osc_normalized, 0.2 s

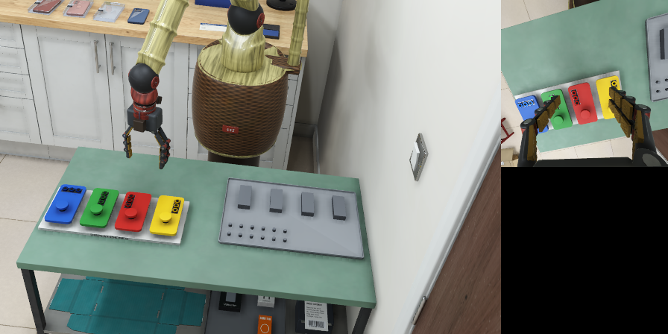R 580 -205 183, 0 0 -100, 12 99 0, 100. Base. Camera 1853 208 1220, -78 -6 -62, -14 99 9

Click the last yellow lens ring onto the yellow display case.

done
